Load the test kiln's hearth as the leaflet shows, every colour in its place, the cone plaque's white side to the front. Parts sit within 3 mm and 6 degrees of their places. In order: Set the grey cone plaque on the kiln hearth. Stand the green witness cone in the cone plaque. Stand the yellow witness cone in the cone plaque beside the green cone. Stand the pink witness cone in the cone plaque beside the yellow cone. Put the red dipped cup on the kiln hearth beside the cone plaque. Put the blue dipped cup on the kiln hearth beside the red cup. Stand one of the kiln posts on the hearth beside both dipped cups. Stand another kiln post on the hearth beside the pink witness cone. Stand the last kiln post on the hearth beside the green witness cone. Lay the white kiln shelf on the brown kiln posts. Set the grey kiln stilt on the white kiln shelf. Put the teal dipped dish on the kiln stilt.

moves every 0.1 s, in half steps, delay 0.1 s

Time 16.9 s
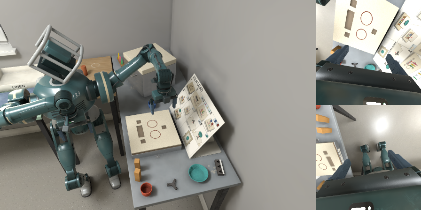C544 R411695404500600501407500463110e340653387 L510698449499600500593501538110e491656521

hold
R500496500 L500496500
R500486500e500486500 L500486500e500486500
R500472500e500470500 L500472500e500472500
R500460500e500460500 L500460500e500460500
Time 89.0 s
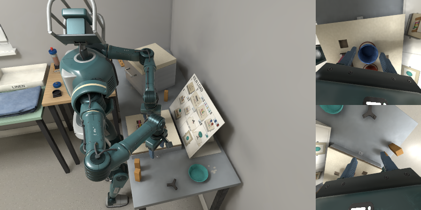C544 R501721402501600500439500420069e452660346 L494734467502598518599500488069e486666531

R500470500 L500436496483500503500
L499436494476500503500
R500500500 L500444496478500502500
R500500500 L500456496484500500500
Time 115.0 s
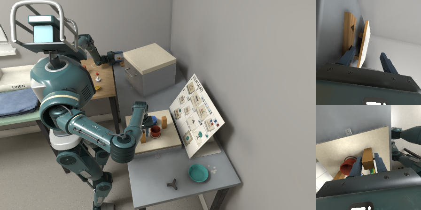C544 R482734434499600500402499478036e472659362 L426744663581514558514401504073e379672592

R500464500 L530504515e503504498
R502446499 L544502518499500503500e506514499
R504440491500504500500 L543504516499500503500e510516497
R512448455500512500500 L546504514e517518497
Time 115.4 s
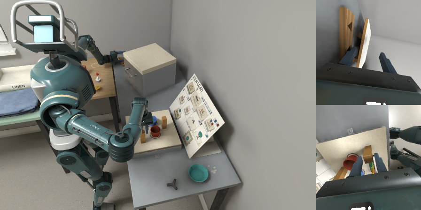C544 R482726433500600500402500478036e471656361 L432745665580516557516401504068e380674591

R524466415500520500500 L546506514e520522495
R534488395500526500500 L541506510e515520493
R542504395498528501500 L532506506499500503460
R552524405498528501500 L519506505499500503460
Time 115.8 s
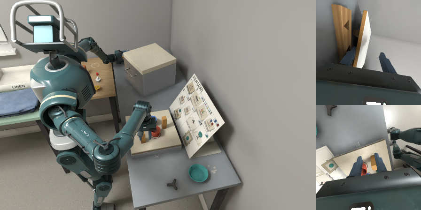C544 R488720416500600501400500493036e461654349 L441745668580516557516401505068e383678590

R561540416500530500497 L511502503500500500460
R570552422500530500500 L501496502502500499460
R571560429499530498500 L500494500502500499460
R575566438499530498500 L500498500500500500462
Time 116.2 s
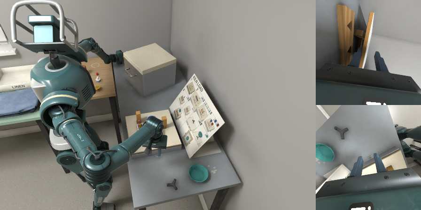C544 R501729398499600501401499515033e454657342 L442746668580517557517402505033e385679590

R576568444499530498500e522512517
R576568447499528498500
R570566450499526498500
R558560460500520500500 L500502500500500500500
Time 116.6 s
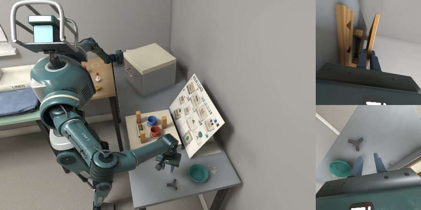C544 R516743386499600500407499536033e458661346 L442745668580517557517402505010e384679590

R540546473502512499500
R521526488501506497500
R508510498499502498500
hold
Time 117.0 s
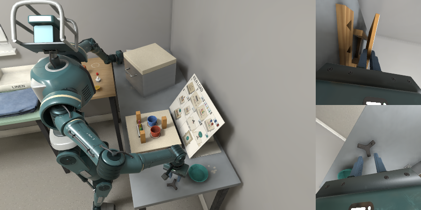C544 R523751380500600500410499544033e462665350 L442746668580515557516401504010e385680590

hold
L499488498
L497470499e468466510
L495444496500500500500
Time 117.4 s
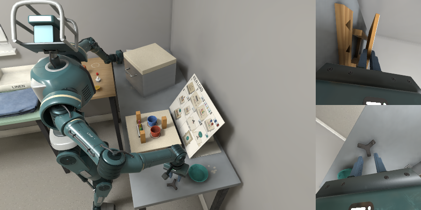C544 R523751381500600500410500543033e462665350 L442745668580517557518402505010e384678590

L493418492
R499500498 L493394488
L491382482
L490376480
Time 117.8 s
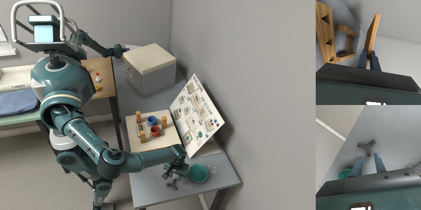C544 R523751381500600500410500543033e463665350 L441729666580520557520402506011e370665592

L491378482
L491380482
L492380479
L496384467e436482468
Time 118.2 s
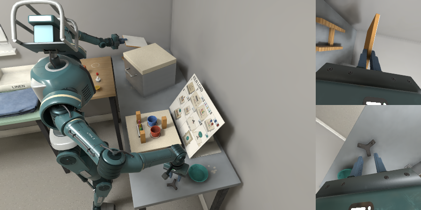C544 R523751381500600500410500543033e462665350 L439705662580520557520402506011e351655587

L502392454504502491500
L511408433504512491500
L518424414502520492500
L528446399502524492500
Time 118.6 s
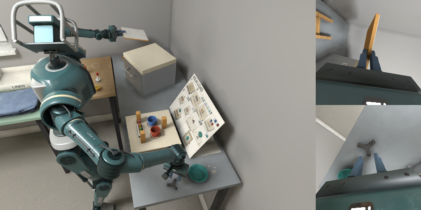C544 R523751381500600500410500543033e462665350 L440684651583518553519402504011e338650580

L532466391502524492500
L535486388502526492500
L536498387501528490500
L538504386499530491500
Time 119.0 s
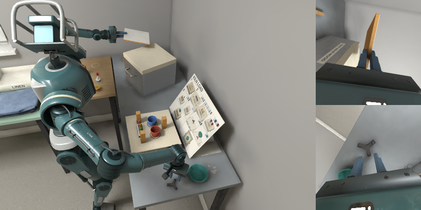C544 R523751381500600500410500543033e462665350 L447679628592516536517401501011e333646575

L538504386499532491500
L537504384499532491500
L536504382498532492500
L534502386498532492500
